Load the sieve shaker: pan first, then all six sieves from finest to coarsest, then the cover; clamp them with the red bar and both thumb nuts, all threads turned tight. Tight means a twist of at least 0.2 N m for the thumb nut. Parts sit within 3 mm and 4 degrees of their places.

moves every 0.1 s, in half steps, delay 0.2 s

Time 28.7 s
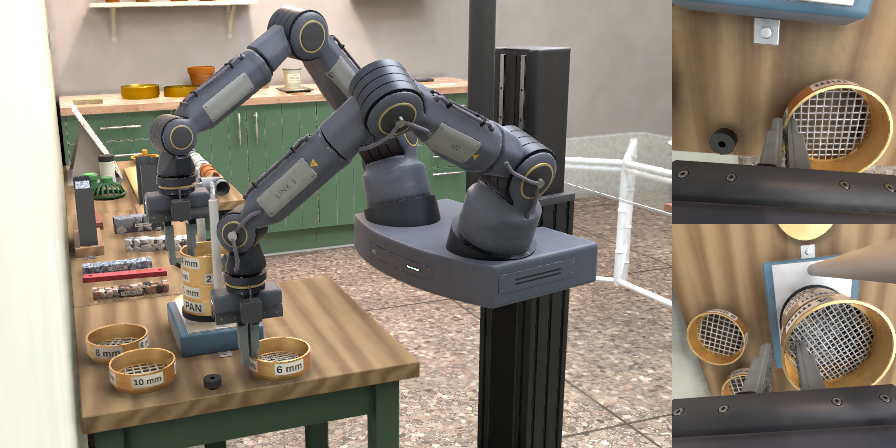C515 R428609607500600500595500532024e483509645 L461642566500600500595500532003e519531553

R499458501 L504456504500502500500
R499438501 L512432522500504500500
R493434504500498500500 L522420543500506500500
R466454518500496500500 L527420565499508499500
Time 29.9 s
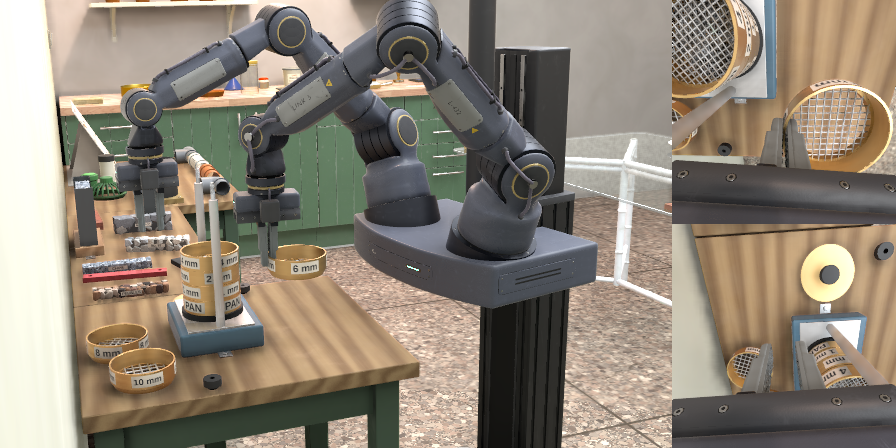C515 R409600631500600500594500535024e475507657 L467606599499600500597501525003e528508566

R465522594 L416450538501498499500
R463524590501502501500 L401470516501494499500
R463522581501502501500 L395484499500494500500
R473516560 L398494488499494501500
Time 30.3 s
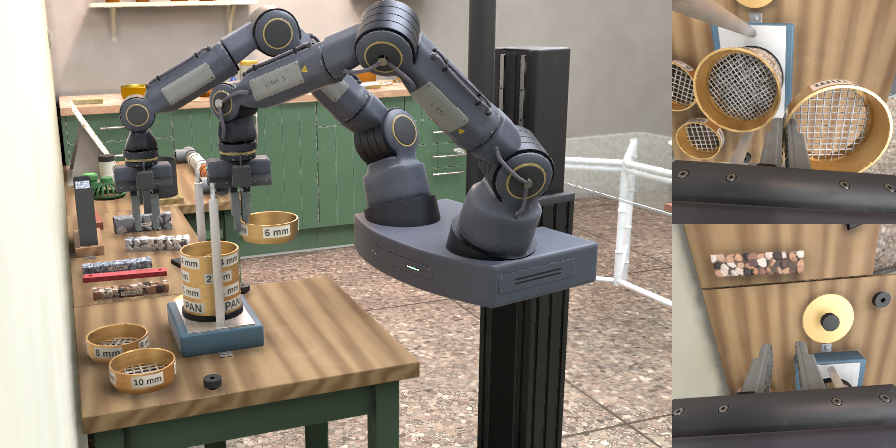C515 R401605652500600500594500533024e469508666 L453594610500600500597500526003e521510575

R485508538500502500500 L408500483500492503500
R496502518 L432502484
R500498506 L456502488499496501500
L480500495
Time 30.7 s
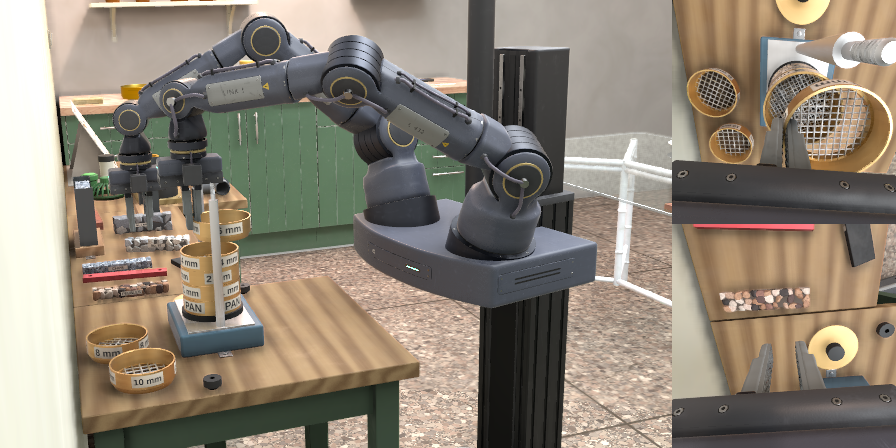C515 R396609663500600500595500532024e464512672 L432594608500600500595500531003e508523584

L494498497
hold
L504496499
hold
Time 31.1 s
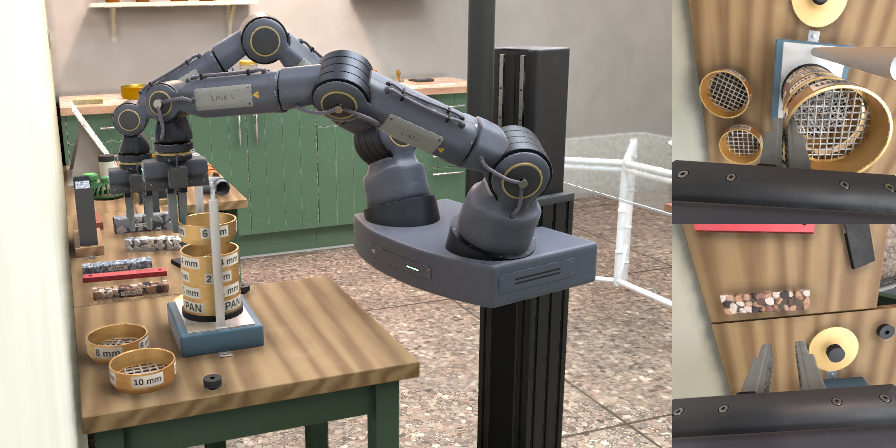C515 R395609664500600500595500532024e464512672 L427595607500600499595500532003e503529588

L504496499501500499500
hold
R503498497 L503498500
hold
hold
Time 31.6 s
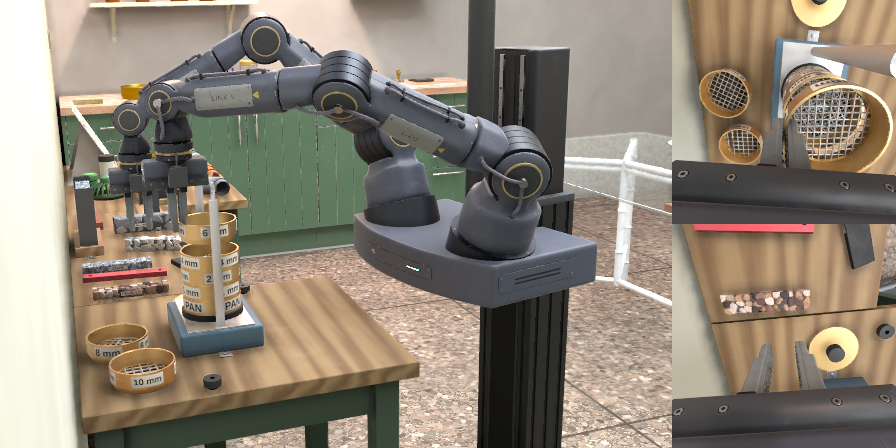C515 R395609664500600500595500532024e464512672 L427594607500600500595500532003e503529588

hold
L504510499
L506522497
L506526497
L506520500
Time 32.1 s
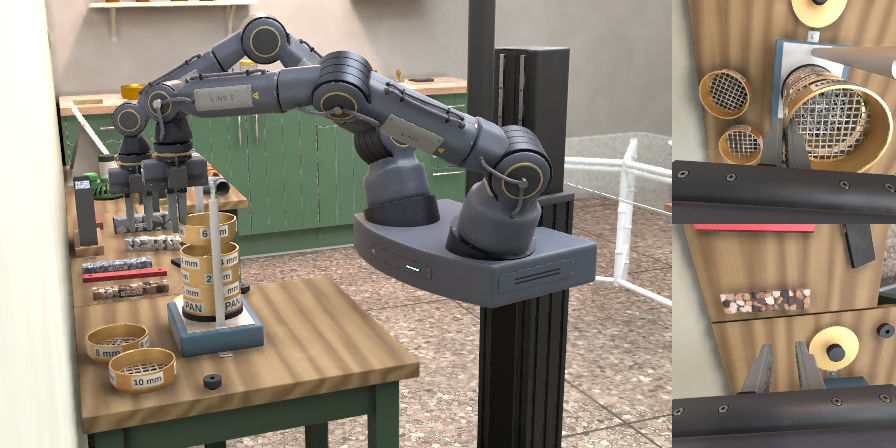C515 R395609663500600500595500532024e464512672 L427595607500600500595500532003e503529588

L504518501
L504514499
L504508499
hold
